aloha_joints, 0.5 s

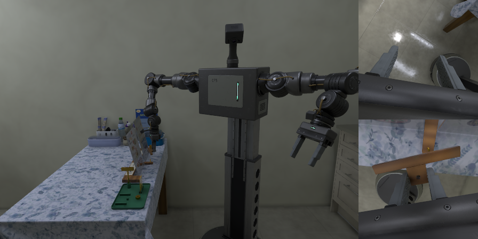R joints 44 96 -107 120 -25 -25 132, 175 -548 121, 7 -3 -100, -55 -84 -1, 31. L joints 29 95 -27 125 -58 4 -87, 423 469 381, 43 -27 -86, -53 -85 0, 70. Torso joints 902. Base. Camera 1266 643 705, -74 -64 -23, -65 76 -3
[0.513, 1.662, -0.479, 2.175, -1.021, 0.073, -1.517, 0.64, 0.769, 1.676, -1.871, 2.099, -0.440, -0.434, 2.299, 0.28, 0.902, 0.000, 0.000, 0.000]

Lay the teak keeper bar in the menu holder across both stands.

[0.512, 1.664, -0.482, 2.175, -1.016, 0.074, -1.518, 0.64, 0.709, 1.553, -1.924, 1.877, -0.307, -0.387, 2.551, 0.00, 0.902, 0.000, 0.000, 0.000]
